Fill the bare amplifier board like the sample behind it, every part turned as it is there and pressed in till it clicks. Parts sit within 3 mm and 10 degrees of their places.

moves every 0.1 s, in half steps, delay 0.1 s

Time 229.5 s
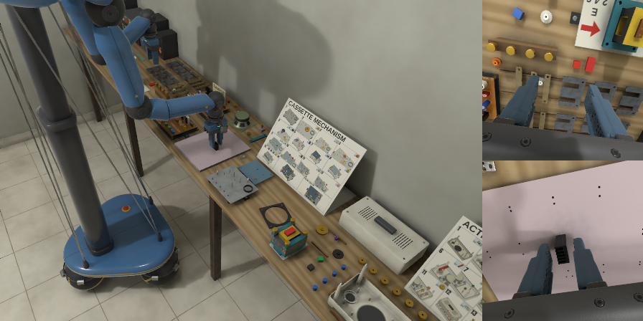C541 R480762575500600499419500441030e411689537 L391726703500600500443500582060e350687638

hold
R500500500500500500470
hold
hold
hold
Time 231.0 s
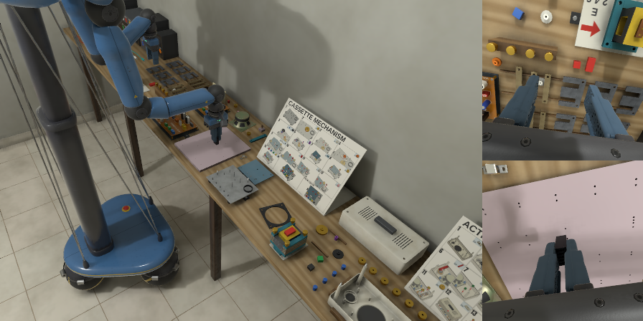C541 R480753576501600500419500441013e410689536 L391726703500600500443500582060e350687638

R465486547
R446496573
R436500588
R432500592
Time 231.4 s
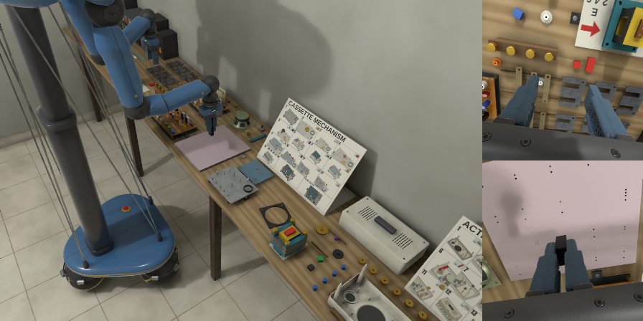C541 R472748586501600499419500441013e408689537 L391726703500600500443500582060e350687638

R431500594
R431500594
R431498594
R431500594
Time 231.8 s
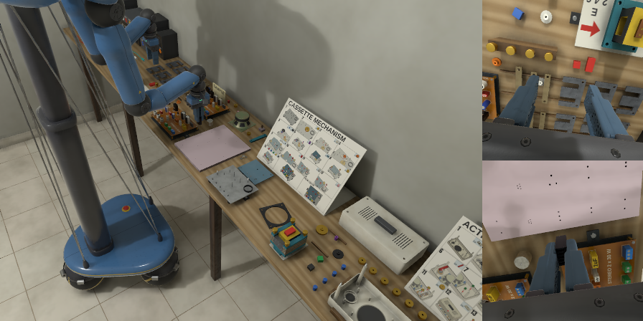C541 R457748607501600499419500441013e409689543 L391726703500600500443500582060e350687638

R431500596
R431500594
R434498590
R440500582
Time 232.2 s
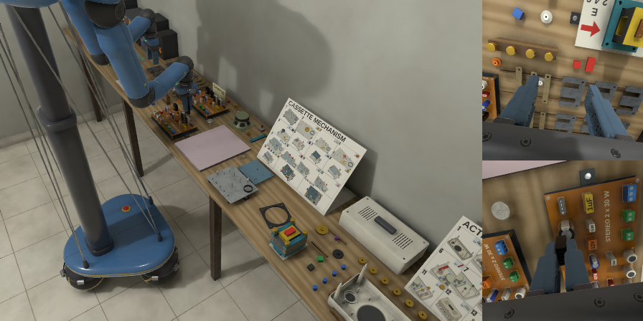C541 R441748627501600499419500441013e410686554 L391726703500600500443500582060e350687638

R458506559
R479514531
R492528512
R498538502
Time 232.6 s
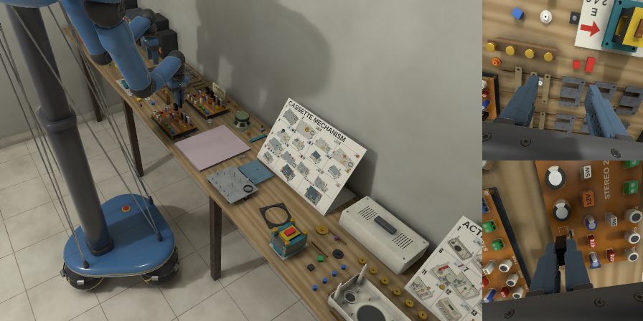C541 R432750641500600499419500441013e409683564 L391726703500600500443500582060e350687638

R500532500
R502520500
R500510500
hold
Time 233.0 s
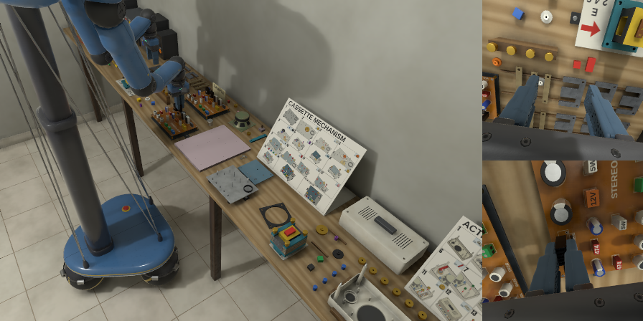C541 R432757641500600500419500441013e410682566 L391726703500600500443500582060e350687638

hold
hold
hold
R498500498
R496504498
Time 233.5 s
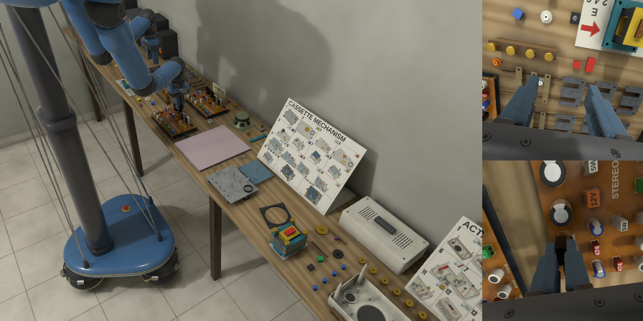C541 R432757641500600500419500441013e410682566 L391726703500600500443500582060e350687638

R498506498
R498508498
R500508500
R500510500
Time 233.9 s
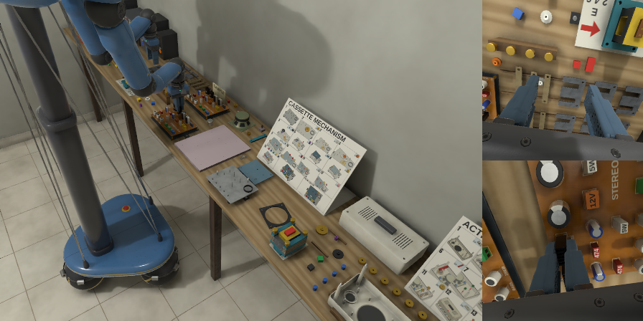C541 R431759641500600500419500441013e410682566 L391726703500600500443500582060e350687638

R500510500
R500510500
R500512498
R500518498
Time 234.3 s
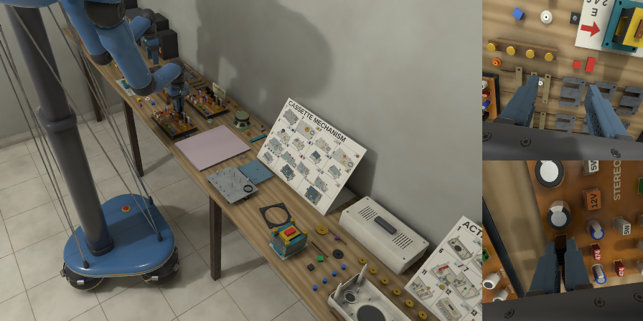C541 R431760641500600500419500441013e410682566 L391726703500600500443500582060e350687638

R500522498
R500524498
hold
hold
R500512498
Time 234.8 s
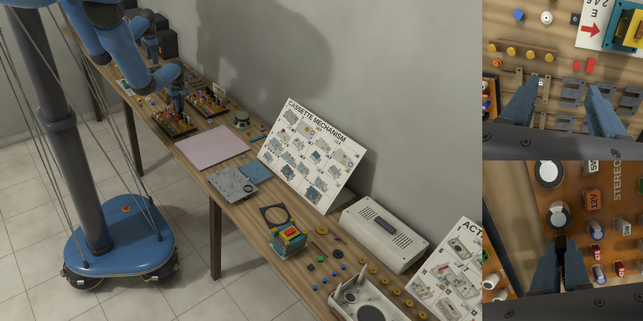C541 R431760641500600500419500441013e410682567 L391726702500600500443500582060e350687638

R500502496500500500510
R500500498500500500508
hold
R498498498500500500500
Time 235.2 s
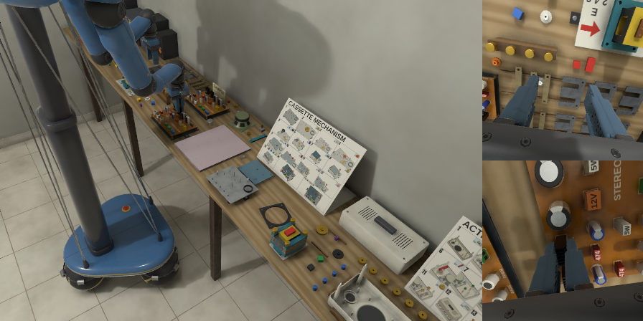C541 R431760641500600500419500441020e409683566 L391726703500600500443500582060e350688638

hold
R500488500
R500476500
R500452500
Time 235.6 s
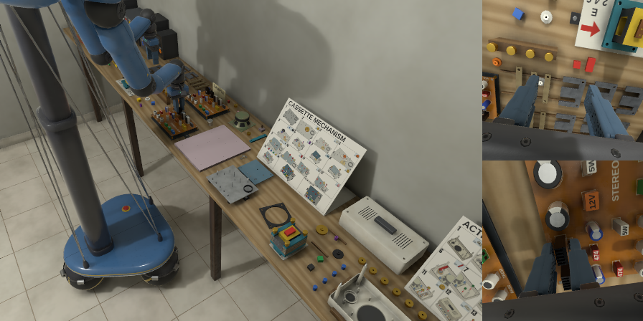C541 R431759640500600500419500441021e409683566 L391726703500600500443500582060e350687638

R500426500500502500500
R498412496500510500500
R492408488500522500500
R481410477498548500500
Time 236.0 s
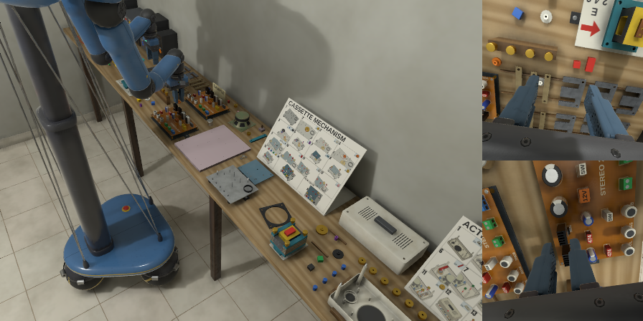C541 R431745640500600500417500444021e409684563 L391726703500600500443500582060e350687638

R471416465498576502500
R467442459500590502500
R465470457500594500540
R465488455498596500540
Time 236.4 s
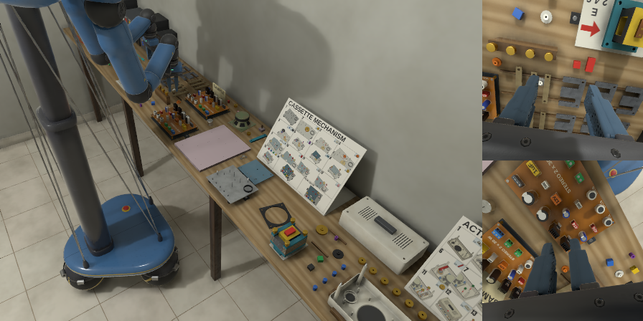C541 R425727633500600500400500491021e406686557 L391726703500600500443500582060e350687638

R465496455498596502540
R467500457500594502540
R469500463500584500540
R479500473500558500540
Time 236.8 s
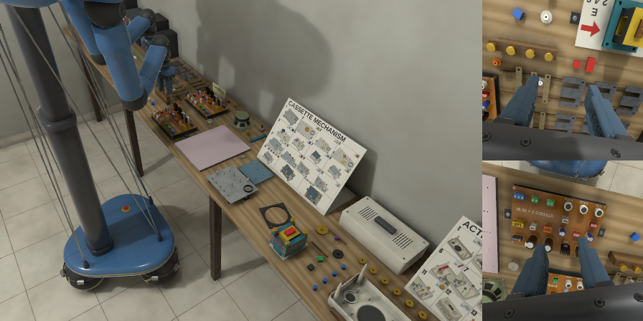C541 R417726623500600500425500566054e402689546 L391726703500600500443500582060e350687638

R488500486500532500534
R496502494498514502500
R500500500
R500500502500500500500
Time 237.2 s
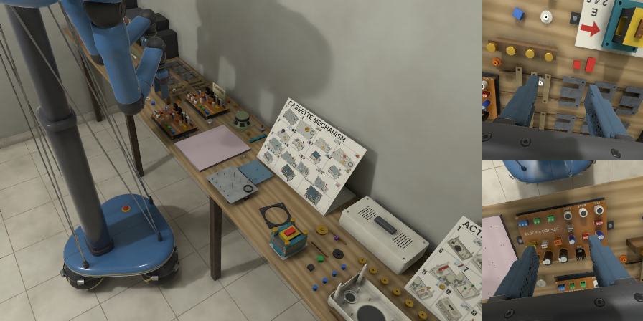C541 R415726620500600500441500581072e402689544 L391726703500600500443500582060e350687638

hold
hold
hold
hold
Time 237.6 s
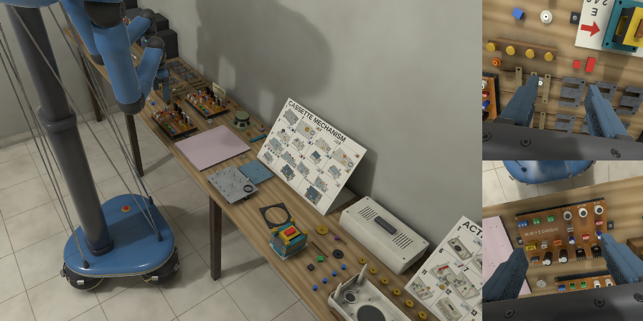C541 R415726620500600500442500581094e402689544 L391726703500600500443500582060e350687638

hold
hold
hold
hold
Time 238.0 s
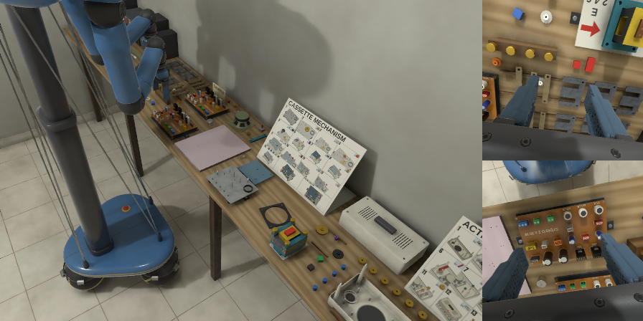C541 R415726620500600500441500581094e402689544 L391726703500600500443500582060e350687638

hold
hold
hold
hold
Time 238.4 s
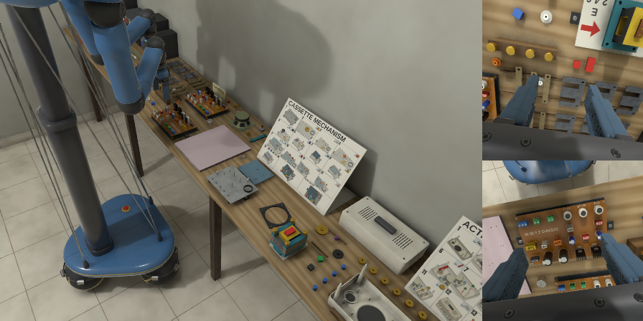C541 R415726620500600500441500581094e402689544 L391726703500600500443500582060e350687638

done
